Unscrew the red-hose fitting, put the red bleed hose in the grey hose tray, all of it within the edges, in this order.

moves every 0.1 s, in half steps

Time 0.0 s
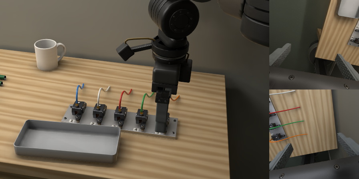C534 R530627540500600500516500599110e567524502 L519622409500600500516500599110e547541357

L500500500500500500460
L498500506500506500460
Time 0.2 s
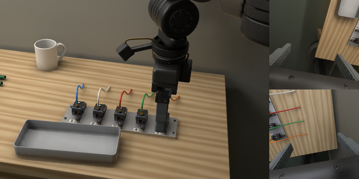C534 R530627540500600500516500599110e567524502 L519622409500600500517500599102e547541357

L496502514500514500460e496482518
L491506532500528500460e491466538
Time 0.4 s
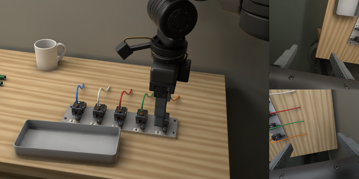C534 R530627540500600500516500599110e567524502 L519622411500600500523500597073e547540359

L485508552500546500462e487454562
L477510574500566500500e483464584
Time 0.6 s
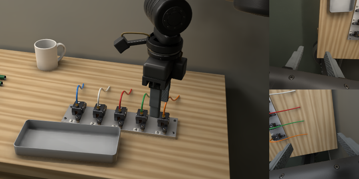C534 R530627540500600500516500599110e567524502 L517624417500600500541500591044e546536365

L471512590500582500500e480482600
L468518600500592500500e482498610
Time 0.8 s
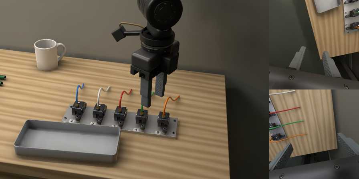C534 R531627540500600500516500599110e567524502 L514625426501600500567500575042e543533375

L464520607500600500500
L464520609502602502500
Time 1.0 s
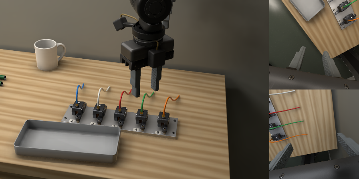C534 R530627540500600500516500599110e567524502 L510627437501600500589499546042e542534388

L466518609502602502500
L466518607500602502500
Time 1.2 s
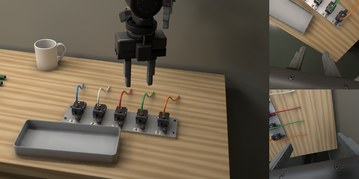C534 R530627540500600500516500599110e567524502 L507629446501600500598499520042e542535401

L466518609500602502500
L466518609502600504500e530542632
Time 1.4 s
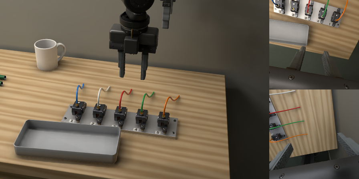C534 R530627540500600500516500599110e567524502 L503631460500600500597500475042e544537416

L466518605504596510500e534554615
L469518594506588514500e531550588
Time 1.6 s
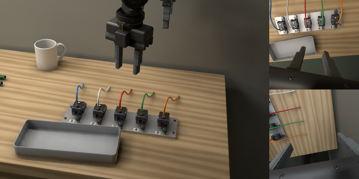C534 R530627541500600500516500599110e567524502 L499633471497600502583504444042e548543428

L475516578508574518500e523538556
L481512552506552516500e514520528
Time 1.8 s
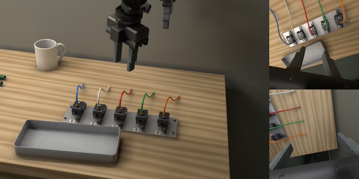C534 R530627541500600500516500599110e567524502 L497634479492600506567510426042e551547435

L487506534504534512500
L494506518502518506500
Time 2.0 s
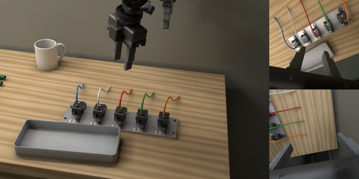C534 R531627540500600500516500599110e567524502 L496635481490599508558512420042e552548437

L496500508502508502500
hold
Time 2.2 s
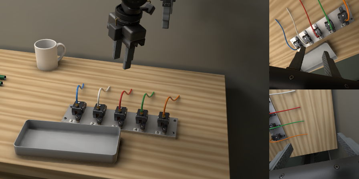C534 R530627540500600500516500599110e567524502 L495635482489599508556513418042e552548438

hold
hold
hold
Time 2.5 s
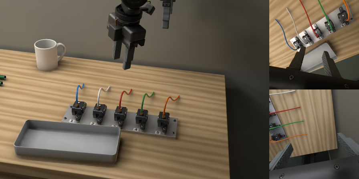C534 R530627540500600500516500599110e567524502 L495635482489599508557513419042e552548437

R502508500e500510500 L500508500e498508498
R500524500e500524500 L500524500e498524498
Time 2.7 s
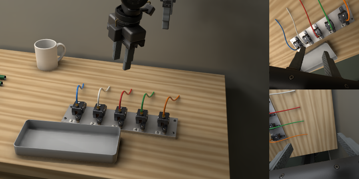C534 R531629540500600500516500599110e567525502 L496636482489599509557513419042e552549437

R500540500e500540500 L500540500e498540498
R498550500e498548500 L498550500e500550500
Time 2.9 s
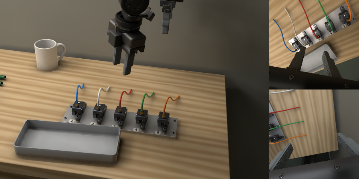C534 R531632540500600500516500599110e567529502 L496639482489599509557513419042e552553437

R500556500e498554500 L498556500e500556500
R500556500e498554500 L500556500e500554500
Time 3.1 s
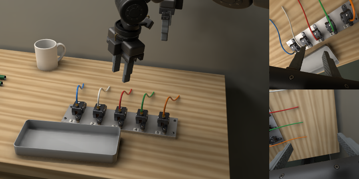C534 R530639540500600500516500599110e567534502 L495647482489599509557513419042e552559437

R502552500e498550500 L502552500e500552500
R500542500e500544500 L502544500e500544498
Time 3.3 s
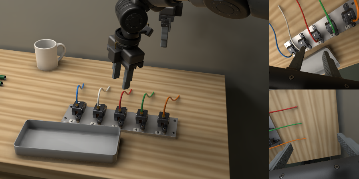C534 R531645540500600500516500599110e567540502 L495652482489599509557513419042e552564438

R500540500e500542500 L500542500e498542498
R500546500e500546500 L500544498e500546498
